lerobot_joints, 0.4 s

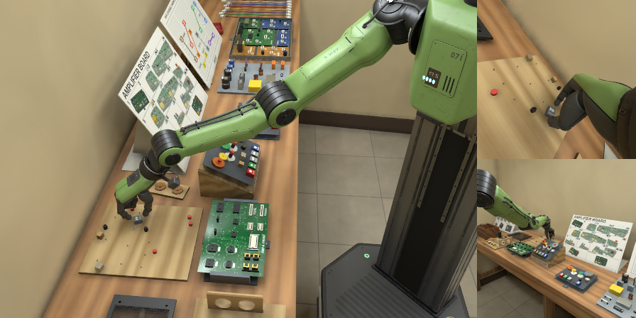R joints 51 18 35 -51 10, 702 -399 34, -4 -8 -100, 92 -39 0, 15, tips 15 26 124, 16 68 125, 6 43 74, -10 40 66. Torso joints 714. Base. Camera 985 414 894, -46 -61 -64, -79 62 -2
{"j1.pos": 50.6, "j2.pos": 18.4, "j3.pos": 34.7, "j4.pos": -51.2, "j5.pos": 10.5, "grip.pos": 16, "thumb_x.pos": 15.3, "thumb_y.pos": 25.6, "thumb_z.pos": 124.1, "index_x.pos": 15.5, "index_y.pos": 67.7, "index_z.pos": 125.1, "middle_x.pos": 6.2, "middle_y.pos": 43.4, "middle_z.pos": 74.2, "ring_x.pos": -9.8, "ring_y.pos": 40.4, "ring_z.pos": 66.0, "t1.pos": 713.5, "forward.pos": 0.0, "left.pos": 0.0, "turn_left.pos": 0.0}

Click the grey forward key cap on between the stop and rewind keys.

{"j1.pos": 52.0, "j2.pos": 18.1, "j3.pos": 30.3, "j4.pos": -48.0, "j5.pos": 9.4, "grip.pos": 16, "thumb_x.pos": 15.4, "thumb_y.pos": 25.3, "thumb_z.pos": 124.1, "index_x.pos": 15.4, "index_y.pos": 68.0, "index_z.pos": 125.2, "middle_x.pos": 6.3, "middle_y.pos": 43.5, "middle_z.pos": 74.6, "ring_x.pos": -9.8, "ring_y.pos": 40.4, "ring_z.pos": 65.6, "t1.pos": 713.5, "forward.pos": 0.1, "left.pos": 0.0, "turn_left.pos": 0.0}
